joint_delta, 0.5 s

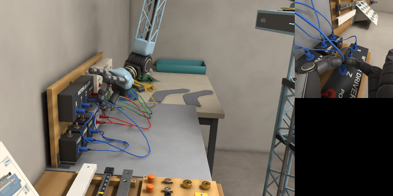R joints 12 73 3 95 -65 -59 0, 846 78 175, 61 69 -39, 11 41 90, 5, tips 0 -16 159, 30 122 160, 0 12 160, -30 124 157. Torso joints 838. Base. Camera 880 1143 529, -18 -94 -30, -98 18 4

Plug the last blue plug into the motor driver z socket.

R500503499485493504513495t500522485i500496504m500467476r500494506 B500500500
